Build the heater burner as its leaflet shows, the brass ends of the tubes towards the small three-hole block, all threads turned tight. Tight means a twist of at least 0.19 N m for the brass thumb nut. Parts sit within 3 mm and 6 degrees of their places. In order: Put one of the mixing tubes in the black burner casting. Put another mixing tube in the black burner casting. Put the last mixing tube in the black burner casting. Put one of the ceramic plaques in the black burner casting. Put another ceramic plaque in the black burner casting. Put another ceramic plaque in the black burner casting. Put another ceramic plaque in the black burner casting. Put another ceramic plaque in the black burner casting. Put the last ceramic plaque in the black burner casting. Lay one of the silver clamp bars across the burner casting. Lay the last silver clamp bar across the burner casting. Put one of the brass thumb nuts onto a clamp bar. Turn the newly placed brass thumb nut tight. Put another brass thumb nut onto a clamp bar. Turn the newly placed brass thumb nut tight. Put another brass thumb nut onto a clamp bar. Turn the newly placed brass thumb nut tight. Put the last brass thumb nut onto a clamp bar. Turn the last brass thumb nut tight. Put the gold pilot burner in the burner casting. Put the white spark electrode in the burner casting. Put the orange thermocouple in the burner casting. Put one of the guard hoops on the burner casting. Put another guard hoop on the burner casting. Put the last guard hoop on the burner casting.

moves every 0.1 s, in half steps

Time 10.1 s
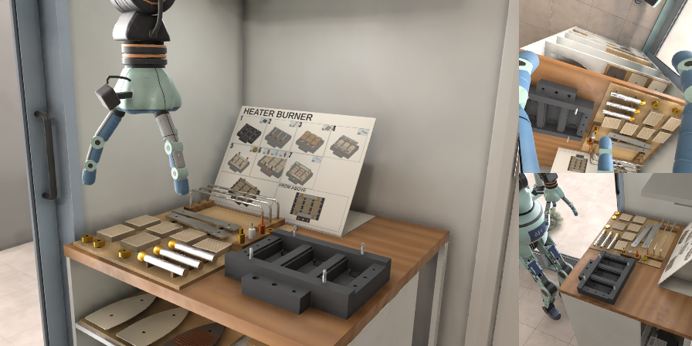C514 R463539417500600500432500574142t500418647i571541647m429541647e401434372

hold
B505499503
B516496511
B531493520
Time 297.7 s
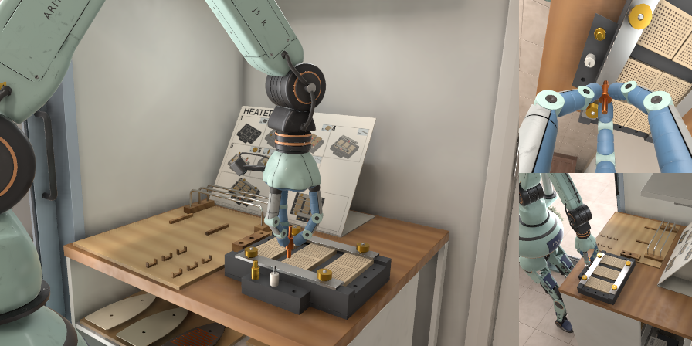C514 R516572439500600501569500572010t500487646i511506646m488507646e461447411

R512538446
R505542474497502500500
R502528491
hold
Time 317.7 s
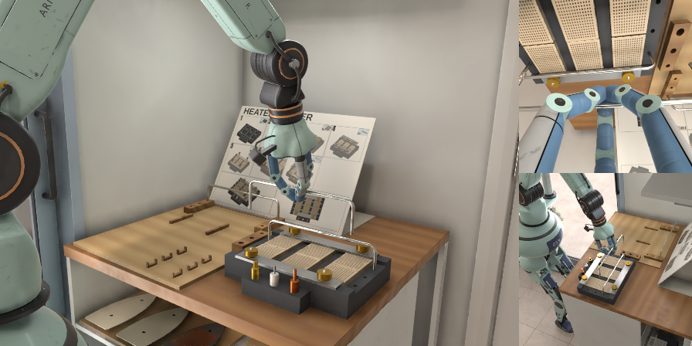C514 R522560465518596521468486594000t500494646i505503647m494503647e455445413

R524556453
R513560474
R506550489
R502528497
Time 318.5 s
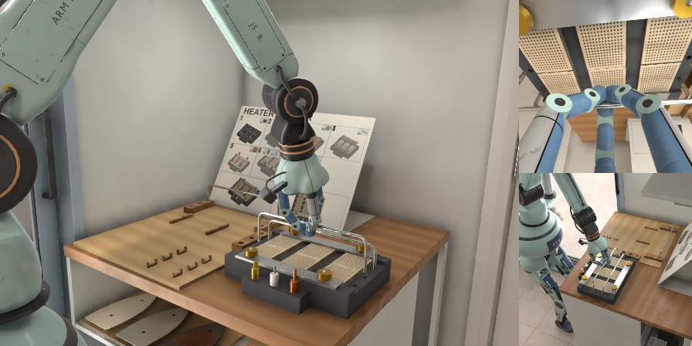C514 R525573458518596520468486594000t500494646i505503647m494503647e463449415

R499508502500494500500
R500506500
R500502500
hold
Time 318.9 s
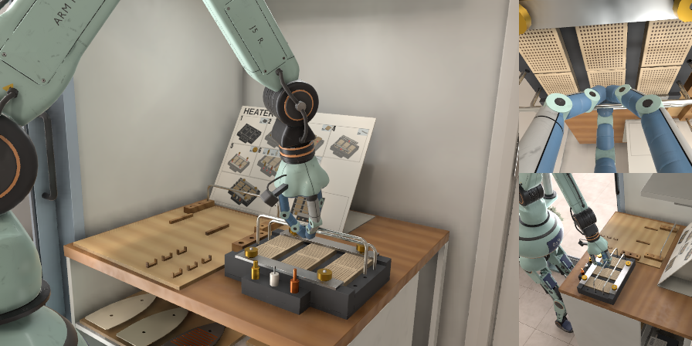C514 R525575458518596521465486593000t500494646i505503647m494503647e464450415

hold
R502500501500498500500
hold
R502498501500498500500
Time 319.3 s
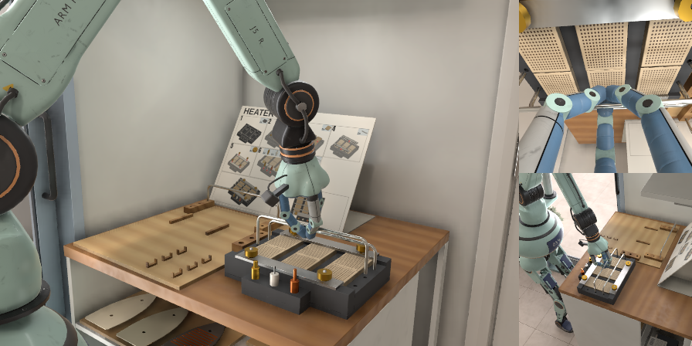C514 R525575458517596521465486593000t500494646i505503647m494503647e464450416

R500498500
hold
hold
hold
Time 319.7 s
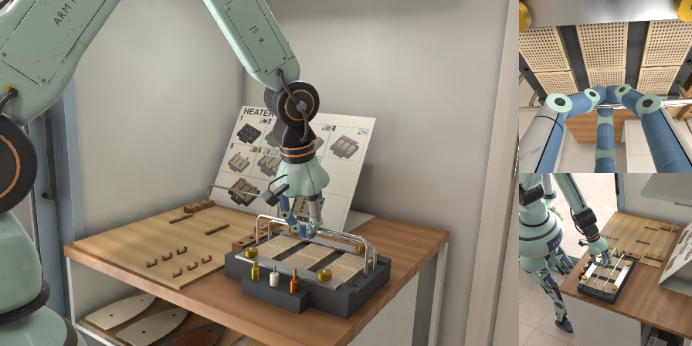C514 R525574458517596521464486592000t500494646i505503647m494503647e464450415

R502502501
R503504500
R503508500
R500510500
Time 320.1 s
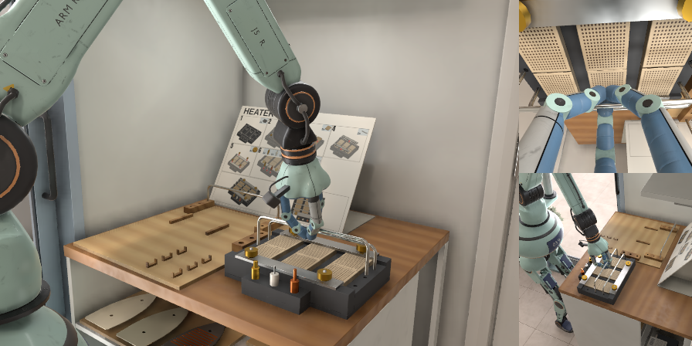C514 R526575458517596521464486592000t500494646i505503647m494503647e465450416

R500512500
R500510500
R500506500
hold
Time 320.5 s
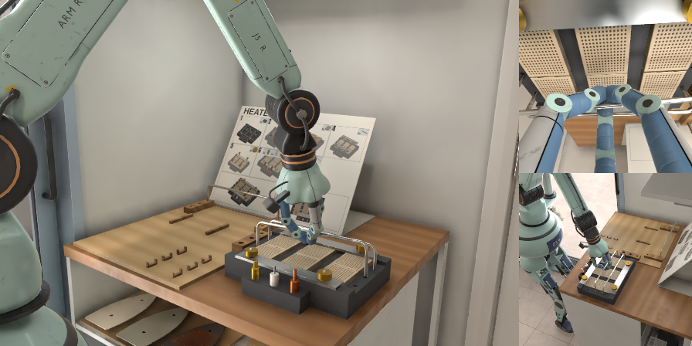C514 R526578459517596521464486592000t500494646i505503647m494503647e466451417

hold
R500500497
R498500496
R499500494
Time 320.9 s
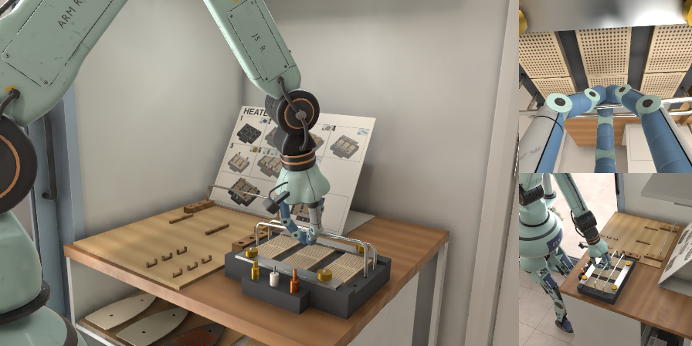C514 R525578458517596521464486592000t500494646i505503647m494503647e466451416

R499500494
R498500493
hold
R498500496
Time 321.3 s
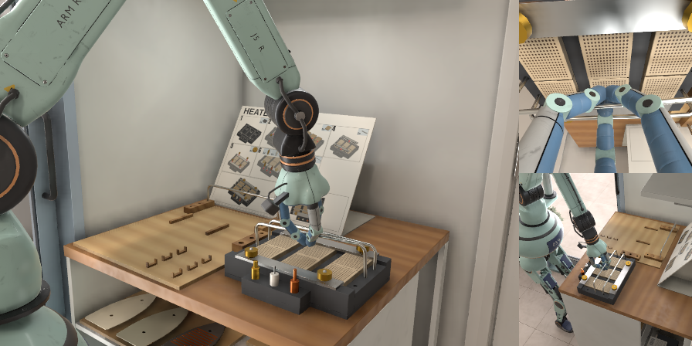C514 R525578457517596521464486592000t500494646i505503647m494503647e465451416

R499500494
R498500493
hold
R500500500
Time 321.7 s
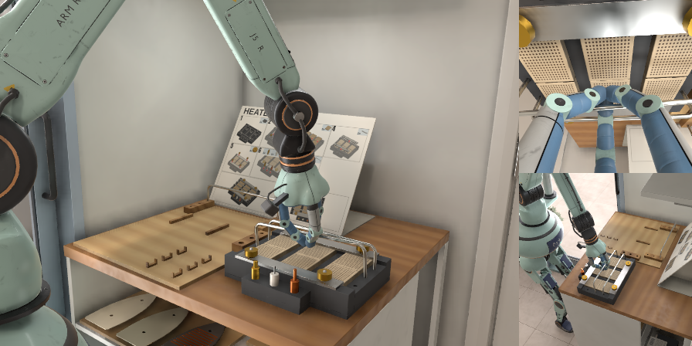C514 R525578456517596521464486592000t500494646i505504647m494503648e465451415

R505500504
R505498507
R507498508
R503500505t500508496i488493493m511494493
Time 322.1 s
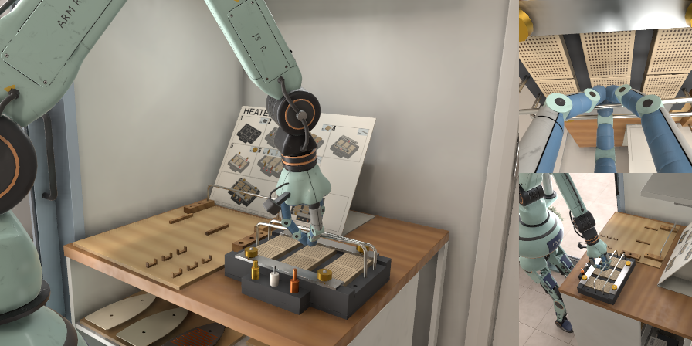C514 R526578457517596521464486592000t500494646i505503647m494503647e466451416

Rt500505497i492495495m508496495
hold
Rt500506497
hold
R500502500
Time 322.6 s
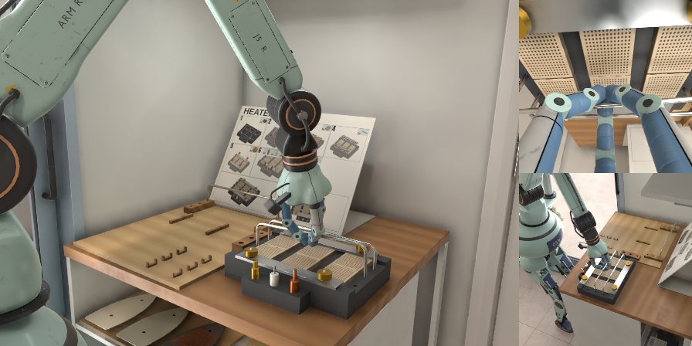C514 R526578457517596521464486592000t500493647i506503647m494503647e466451416

R501508498
R503514500
R503514500
R501510498t500505498i493496496m507496496
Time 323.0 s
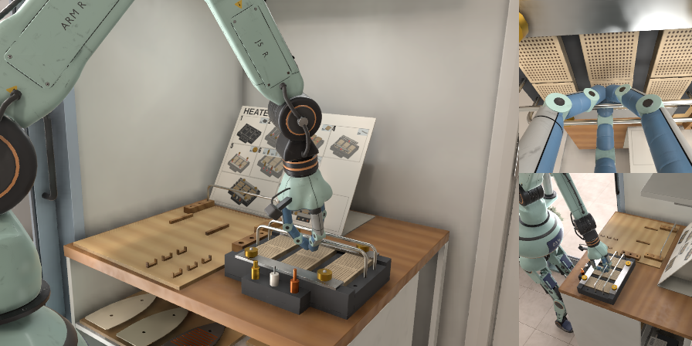C514 R527580457517596521464486592000t500493647i506503647m494503647e468453417

Rt500498499i500500498m500500498
Rt500490500i508505499m492505499
Rt500487499i511507499m489507499
Rt500490500
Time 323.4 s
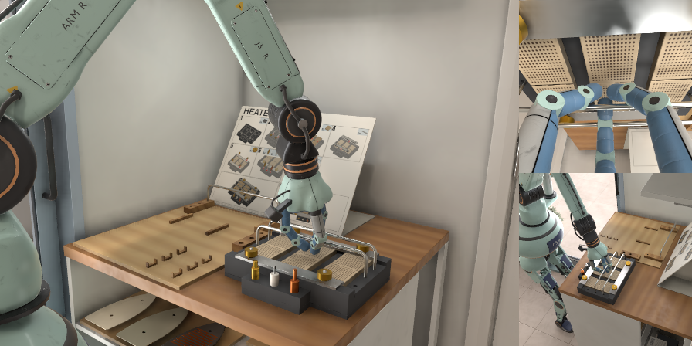C514 R527581457517596521464486592011t500485646i511507646m489506646e468453417

Rt500495500
hold
Ri502500500
hold
hold
